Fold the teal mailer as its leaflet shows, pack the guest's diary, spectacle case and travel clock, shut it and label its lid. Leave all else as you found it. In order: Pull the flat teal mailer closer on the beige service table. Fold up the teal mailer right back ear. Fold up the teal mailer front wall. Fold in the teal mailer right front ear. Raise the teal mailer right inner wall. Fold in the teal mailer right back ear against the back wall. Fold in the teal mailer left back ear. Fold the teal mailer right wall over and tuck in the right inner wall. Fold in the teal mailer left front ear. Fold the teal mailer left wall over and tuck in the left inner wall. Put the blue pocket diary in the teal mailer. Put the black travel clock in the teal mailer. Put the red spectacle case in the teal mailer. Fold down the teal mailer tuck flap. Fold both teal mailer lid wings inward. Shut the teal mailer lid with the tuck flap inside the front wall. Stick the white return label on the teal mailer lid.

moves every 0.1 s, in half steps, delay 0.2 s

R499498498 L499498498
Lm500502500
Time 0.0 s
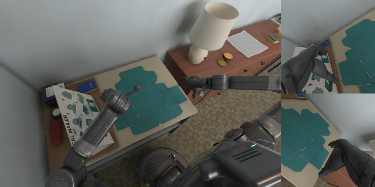C560 R581672352500600500441500581096t515488623i521606624m504606625r487607622l472604602e668598310 L474656322500600500559500419096t515512623i521394624m504394625r487393622l472396602e447633239

Li498500500m500519499r500511501l500502501
Li496500500m500544485r500542494l502524507
Li495500500m501556462r502564467l506554496
Lm502542456r503552448l507562468
Li498500500m502519468r502524453l504539454
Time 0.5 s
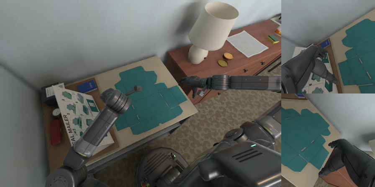C560 R581672352500600500441500581096t515488623i521606624m504606625r487607622l472604602e668598310 L474656322500600500559500419087t515512623i518395624m504427618r487421620l473410608e447633239

Ll502512462
Lm501501494
Lm500500495r500500498
Rm500498500 Lr500500498l500500498
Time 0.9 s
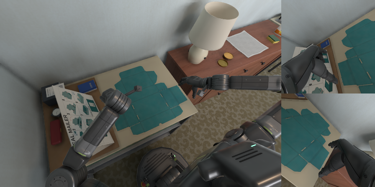C560 R581672352500600500441500581096t515488623i521606624m504606625r487607622l472604602e668598310 L474656322500600500559500419072t515512623i516395624m506457579r490460568l478461563e447633239

Ri498500500m500481499r500489501l500498501
Ri496500500m500456485r500458494l502476507
Ri495500500m502444462r502436467l506446496
Rm502458456r503448447l507438468
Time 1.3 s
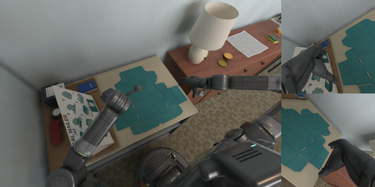C560 R581672352500600500441500581096t515488623i520606624m504595625r487600622l472603603e668598310 L474656322500600500559500419072t515512623i516395624m506457574r490460566l478461560e447633239

Ri498500500m502481468r502475456l504461454
Rl502488462
Rm500499494l500500484
Rm500500495r500501495l501500495
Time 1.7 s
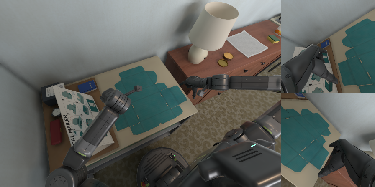C560 R581672352500600500441500581071t515488623i516604624m506544580r490539572l478538570e668598310 L474656322500600500559500419072t515512623i516395624m506457574r490460566l478461560e447633239

R500490496e510512503 L500490496e504516505
R500476496e522528511 L500474496e513532516
R500464496l500501499e524530516 L501464497503500501500e523536521
R501464497e518526519 L501466497e530534520
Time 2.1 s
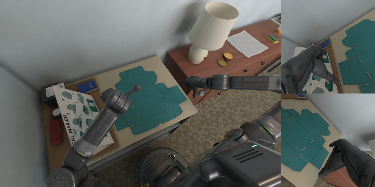C560 R581670352500600500441500581072t515488623i516605624m506544574r490540567l479538561e669599310 L474654322500600500559500419072t515512623i516395624m506457574r490460566l478461560e447634240

R499480498e511528517 L499482498500500500500e531538522
Re505530513 L497498499497500499500e523538521
R497500499 Le511524511
hold
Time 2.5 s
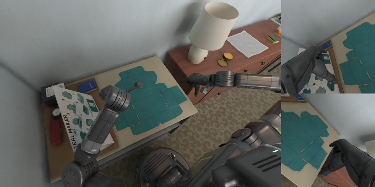C560 R582665352500600500441500581072t515488623i516605624m506544574r490540566l479539560e673605314 L474649322500600500559500419072t515512623i516394624m506457574r490460566l478461560e453642244

L499496496
hold
B498499501
R499498498 B491496504
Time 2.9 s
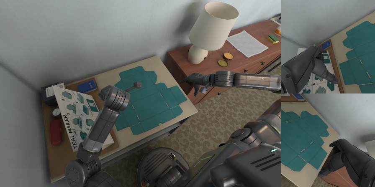C560 R581665352500600500441500581072t515488623i516605624m506544574r490540566l479539560e673608315 L474649322500600500559500419072t515512623i516394624m506457574r490460566l478461560e454645246

B481490509
B471485514
B462480519
B454476522
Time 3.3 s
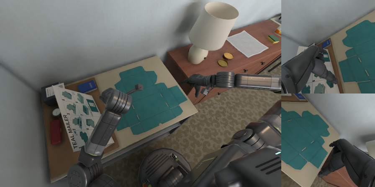C560 R583665350500600500439501579072t515488623i516605624m506544574r490540566l479539560e676608314 L477650318501600499561499421072t515512623i516394624m506457574r490460566l478461560e458644242

B449473525
B446471527
B443469528
B443469528
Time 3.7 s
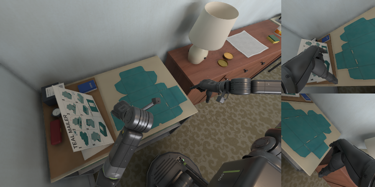C560 R597665340500600500434500575072t515488623i516605624m506544574r490540566l479539560e689608311 L493649300500600500566500425072t515512623i516394624m506457574r490460566l478461560e476644226

B445471527
B449473525
B455476522
B460479520
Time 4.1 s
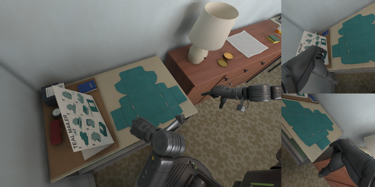C560 R613665330500600500428500569072t515488623i516605624m506544574r490540566l479539560e707608310 L513649282500600500572500431072t515512623i516394624m506457574r490460566l478461560e503644206

B470484515
B479490510
B489495505
B500496497
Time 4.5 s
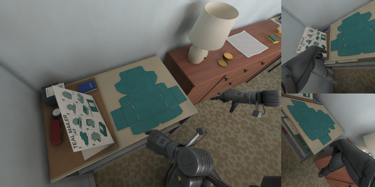C560 R624665324500600500424500565072t515488623i516605624m506544574r490540566l479539560e720607309 L526649271500600500576500435072t515512623i516394624m506457574r490460566l478461560e522645193

B508490483
B514480466
B519470451
B523463441
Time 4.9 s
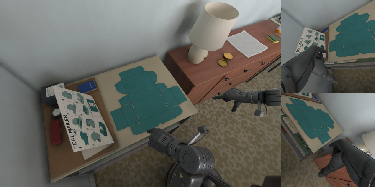C560 R628665327501600500426500567072t515488623i516605624m506544574r490540566l479539560e724607310 L528649276501600500574500433072t515512623i516394624m506457574r490460566l478461560e525645196

B526459434
B527458431
B525460434
B522465443
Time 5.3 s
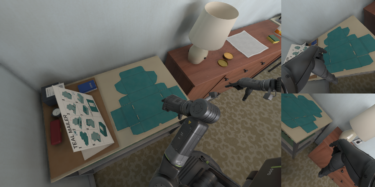C560 R656665348500600500440500580072t515488623i516605624m506544574r490540566l479539560e745608312 L549649317500600500560500420072t515512623i516394624m506457574r490460566l478461560e529644234

B519471453
B513480467
B506491484
hold
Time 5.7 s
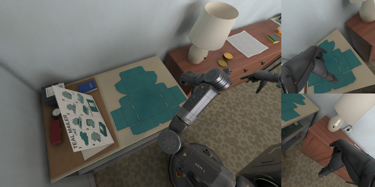C560 R683665361500600500453500589072t515488623i516605624m506544574r490540566l479539560e766607310 L573649348500600499547499411072t515512623i516394624m506457574r490460566l478461560e540644272

hold
hold
hold
hold
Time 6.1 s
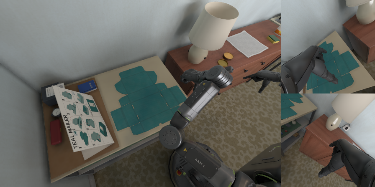C560 R685665360500600500455500589072t515488623i516605624m506544574r490540566l479539560e769607310 L574649349500600500545500411072t515512623i516394624m506457574r490460566l478461560e542645277

hold
L499498496
hold
hold
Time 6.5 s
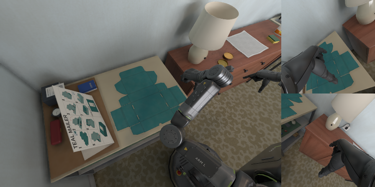C560 R685665362500600500455500589072t515488623i516605624m506544574r490540566l479539560e769608310 L575649350500600500545500411072t515512623i516394624m506457574r490460566l478461560e542644278

hold
Re503514503
Re509532505
Re506546510
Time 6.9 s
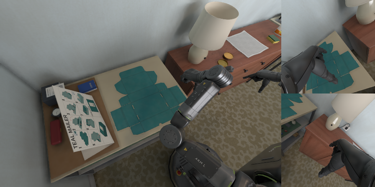C560 R685665361500600500455500589072t515488623i516605624m506544574r490540566l479539560e769607310 L574649349500600500545500411072t515512623i516394624m506457574r490460566l478461560e542644278

R494502502503498503500t500504501i500497501e506554510 L488504496t500496501i500503501
R480518515511488511500t500509501i500491501 L449524490499496498500t500491501i500509501e465498462
R460532525518480517500t500511501i500489501 L414542485500494494500t500489501i500511501e449508438
R440536528519480520500t500513500i500488500e491626525 L401546484499492492500t500494500i500507500e457522436
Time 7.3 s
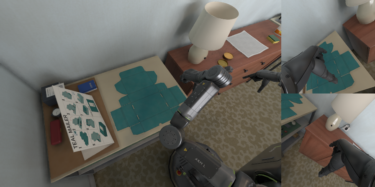C560 R684666362498600502453498588069t515490624i516604624m506543574r490540566l479539560e771617311 L573650349500600500545500411069t515510624i516396624m506457574r490460566l478461560e542645277

R427534527519482520500t500512500i500487500e470662534 L403544485499492492500t500495500i500506500e468524442
R414530526518482519500t500505500i500497500 L403544485499490492500
R405524521515486516500t500512500i500487500m500500499r500500499l500500499 L402546486498488490500t500490501i500511501m500500499r500500499l501500499
R396514516512488514500t500504500i500497500m501500500l501500500 L398546483497486488500t499497500i499501500m500500501r500500501l501500500
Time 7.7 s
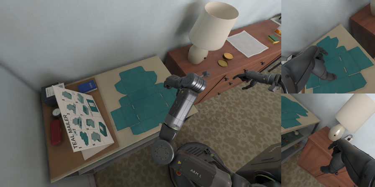C560 R671674369482597514443478579045t515505624i516587625m506543574r490540566l479539560e768642316 L552661346506600499551496414054t515501624i516407625m506457574r490460566l478461560e532648264

R393508513511490511500t500511500i500489500m500500499l500500499 L398544483497484488500t500499500m500500501
R394504510510490509500t500499500i500502500m500500501l500500501 L398544483499482487500m500500501r500500501
R396502510510492509500t500499500 L401542484499482487500
R397502511507494508500r500500501 L400542482497484486500
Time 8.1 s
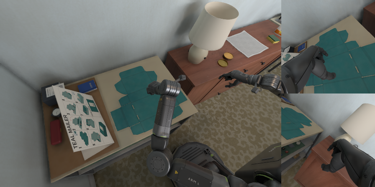C560 R647677374472594520438466571033t515514624i516579625m506544574r490540566l479539559e750668326 L530671344515599497559489420048t515496625i515410625m506457575r490460566l479461560e528652254

R399500513507494508500 L403544483497484488500
R398500513507494508500 L401546484498484490500
R398502515509494507500 L403544483496486491500
R397504518509494505500 L403544483497486493500
